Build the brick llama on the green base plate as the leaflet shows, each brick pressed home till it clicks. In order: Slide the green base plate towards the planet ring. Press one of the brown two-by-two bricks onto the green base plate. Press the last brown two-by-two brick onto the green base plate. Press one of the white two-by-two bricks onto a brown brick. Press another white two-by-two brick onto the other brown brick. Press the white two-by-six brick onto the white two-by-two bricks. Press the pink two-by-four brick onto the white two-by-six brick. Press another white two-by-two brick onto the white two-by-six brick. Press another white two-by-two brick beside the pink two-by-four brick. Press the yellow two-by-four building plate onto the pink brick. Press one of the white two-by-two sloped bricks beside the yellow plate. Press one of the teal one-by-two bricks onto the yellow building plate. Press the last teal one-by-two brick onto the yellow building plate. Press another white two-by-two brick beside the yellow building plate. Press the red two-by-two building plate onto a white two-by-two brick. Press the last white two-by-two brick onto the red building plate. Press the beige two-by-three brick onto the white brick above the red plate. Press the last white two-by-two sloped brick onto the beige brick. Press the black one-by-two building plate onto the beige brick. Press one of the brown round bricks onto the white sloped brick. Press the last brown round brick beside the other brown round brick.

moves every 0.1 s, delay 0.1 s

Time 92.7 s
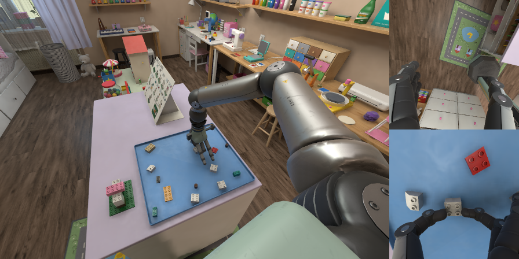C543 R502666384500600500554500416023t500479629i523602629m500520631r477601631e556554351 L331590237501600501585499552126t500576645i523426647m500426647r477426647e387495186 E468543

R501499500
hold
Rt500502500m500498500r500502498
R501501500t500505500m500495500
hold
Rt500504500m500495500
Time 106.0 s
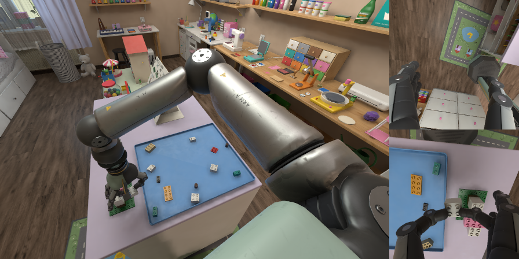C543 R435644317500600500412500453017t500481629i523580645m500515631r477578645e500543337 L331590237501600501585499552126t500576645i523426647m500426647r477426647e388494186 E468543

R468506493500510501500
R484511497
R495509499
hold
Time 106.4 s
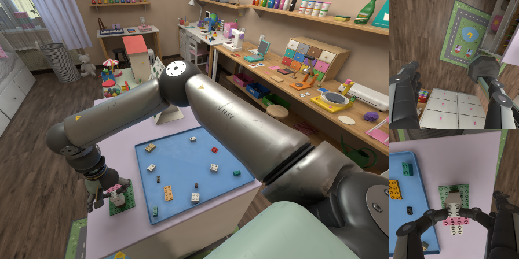C543 R425647315500600500408500461017t500481629i523580645m500515631r477578645e492546332 L332590237501600501585499552126t500576645i523426647m500426647r477426647e388494186 E468543

hold
hold
hold
hold
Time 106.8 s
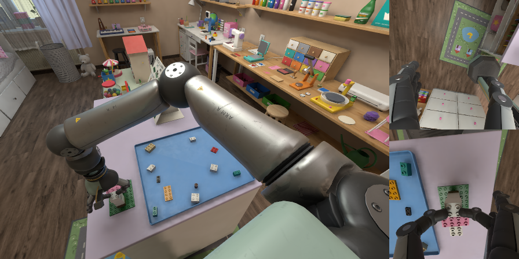C543 R425648315500600500408500461017t500481629i523580645m500515631r477578645e492547332 L331590237501600501585499552126t500576645i523426647m500426647r477426647e388494186 E468543

R502499501
hold
hold
hold
R501500502
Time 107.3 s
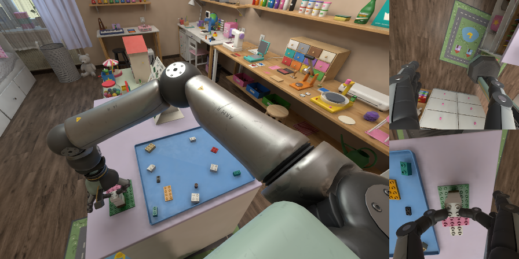C543 R425648315500600500408500461017t500481629i523580645m500515631r477578645e492547332 L332590237501600501585499552126t500576645i523426647m500426647r477426647e388494186 E468543

R500502504500500499500
R500503504
R500504502
hold
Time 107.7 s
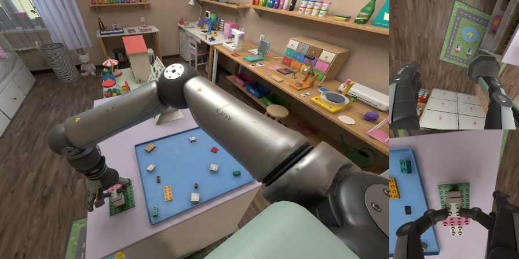C543 R425649317501600500408501461017t500481629i523580645m500515631r477578645e491547332 L332590237501600501585499552126t500576645i523426647m500426647r477426647e388494186 E468543

hold
hold
R501500500
R501501500
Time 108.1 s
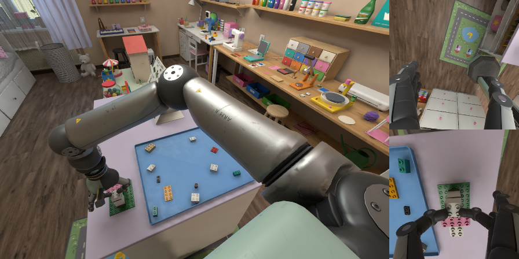C543 R425650317501600500408501461017t500481629i523580645m500515631r477578645e491548332 L332590237501600501585499552126t500576645i523426647m500426647r477426647e388494186 E468543

R501501499500499500500
R501501499
R501503499
R501504499
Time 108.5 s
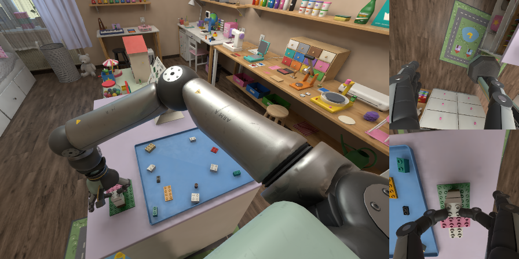C543 R425651317501600500408501460017t500481629i523580645m500516631r477578645e490549331 L332590237501600501585499552126t500576645i523426647m500426647r477426647e388494186 E468543

R502505499
R502507500
R502509500
R502508500
